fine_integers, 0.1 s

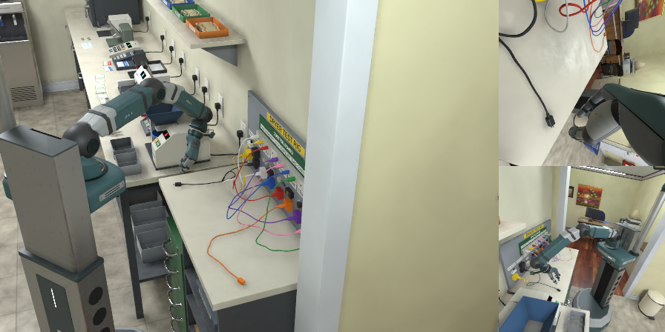R 557 2 914, -28 51 -81, -76 -64 -14, 12, tips 15 27 124, 15 65 126, 6 44 74. Base. Camera -946 -1194 2007, 75 44 -50, 50 -86 0
55659,190,91400,-24547,10754,6794,1196,1493,2749,12424,1534,6532,12562,578,4359,7440,0,0,0

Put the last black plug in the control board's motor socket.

55486,1315,89730,-24801,12504,6809,1218,1507,2743,12421,1513,6583,12564,565,4350,7428,-4,0,-2
